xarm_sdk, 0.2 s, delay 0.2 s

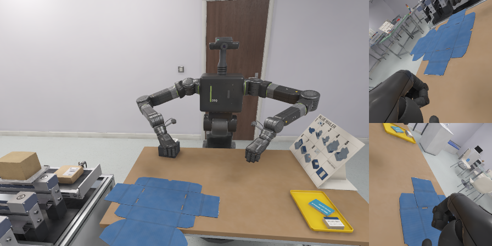R 487 -245 142, 6 6 -100, 68 73 9, 8, tips 16 17 106, 20 38 69, 6 44 74, -10 40 66, -22 39 60. L 486 161 146, 6 -7 -100, -66 74 -10, 8, tips 16 -17 107, 20 -37 68, 6 -44 74, -10 -41 66, -21 -39 60. Base. Camera 1407 0 727, -91 -17 -37, -17 98 -3
right.set_servo_cartesian([486.8, -245.4, 142.2, 175.1, 0.1, 136.9])
right.set_gripper_position(74)
right.move_thumb(16.0, 17.2, 106.4)
right.move_index(20.1, 37.7, 68.7)
right.move_middle(6.1, 43.6, 74.3)
right.move_ring(-10.1, 40.4, 65.9)
right.move_little(-21.6, 38.8, 59.8)
left.set_servo_cartesian([486.3, 161.0, 146.0, -174.5, -0.1, -138.4])
left.set_gripper_position(73)
left.move_thumb(16.0, -17.5, 106.7)
left.move_index(20.1, -37.4, 68.3)
left.move_middle(5.8, -44.0, 73.9)
left.move_ring(-10.1, -40.5, 66.2)
left.move_little(-21.1, -39.2, 59.6)
base.move(0.0, 0.0, 0.0)

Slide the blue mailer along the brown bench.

right.set_servo_cartesian([513.8, -285.5, 99.7, 174.9, 0.2, 131.2])
right.set_gripper_position(76)
right.move_thumb(16.0, 16.8, 106.7)
right.move_index(20.1, 37.2, 68.9)
right.move_middle(6.1, 43.6, 74.4)
right.move_ring(-10.3, 39.9, 65.8)
right.move_little(-20.9, 38.8, 59.0)
left.set_servo_cartesian([511.3, 64.5, 111.8, -173.1, 0.0, -134.6])
left.set_gripper_position(69)
left.move_thumb(15.7, -17.3, 106.6)
left.move_index(20.1, -37.4, 68.2)
left.move_middle(5.8, -44.0, 73.3)
left.move_ring(-10.2, -40.3, 65.4)
left.move_little(-21.3, -39.2, 58.9)
base.move(0.2, -0.1, 0.0)
